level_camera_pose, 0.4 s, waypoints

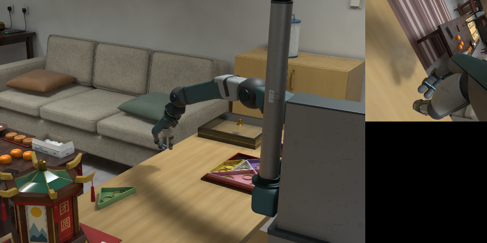R -52 743 1820, 27 95 15, -90 20 40, 13, tips 15 33 124, 21 61 126, 5 61 126. Base. Camera 834, 0 33 94, 100 -1 0
R487686705527595515410520540013t500500500i500500500m500500500 B500500500

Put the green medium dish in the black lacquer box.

R487686705528595515411520541014m500501500 B500500615
